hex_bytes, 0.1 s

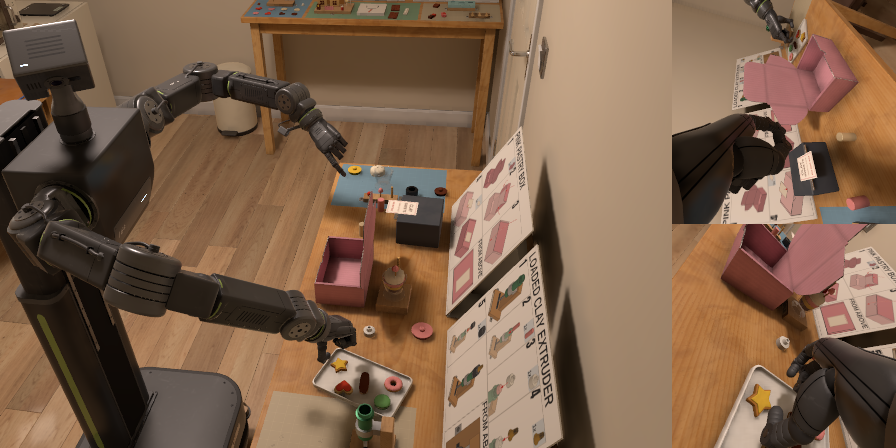R -38 979 844, 10 99 -9, 66 0 75, 23, tips 14 15 90, 13 64 91, 5 37 62, -8 34 55, -18 33 50. L -20 843 1357, 59 80 9, -26 7 96, 0, tips 28 -66 79, 25 -92 102, 4 -34 54, -8 -31 50, -18 -32 45. Base. Camera 1029, -2 61 79, 100 4 0

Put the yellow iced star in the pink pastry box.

812802886800800800B64800800800800800800800800800800800800800800800800800800800800800FFF800800800800800800800800800800800800800800800800800800
